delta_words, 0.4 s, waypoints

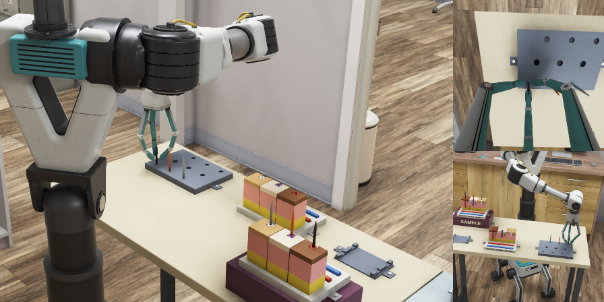R -171 854 1787, 0 100 0, 28 0 -96, 18, tips 0 -16 200, 13 7 200, -13 8 199. Base. Camera 902, 1 42 91, 100 -3 0

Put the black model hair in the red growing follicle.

R down 9 tipaway 0 close 15t500510500i492495500m506497500 B500500500
